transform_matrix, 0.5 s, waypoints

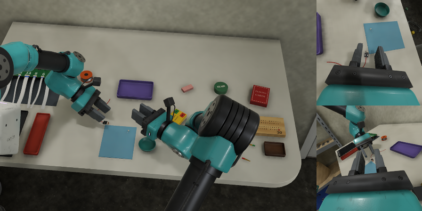R 601 -64 143, 43 90 2, 90 -42 -14, 28. L 635 80 55, -9 -81 -58, -99 12 -1, 34. Camera -286 -332 1196, 66 15 -74, 25 -97 3
right matrix: 0.114 0.896 0.430 0.601 -0.075 -0.424 0.903 -0.064 0.991 -0.135 0.019 0.143; gripper: 0.028
left matrix: -0.079 -0.993 -0.090 0.635 -0.578 0.119 -0.807 0.080 0.812 -0.012 -0.583 0.055; gripper: 0.034

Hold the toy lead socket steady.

right matrix: -0.002 0.966 0.260 0.611 -0.024 -0.260 0.965 -0.006 1.000 -0.005 0.024 0.110
left matrix: -0.082 -0.992 -0.101 0.637 -0.573 0.130 -0.809 0.078 0.816 -0.008 -0.579 0.050; gripper: 0.031
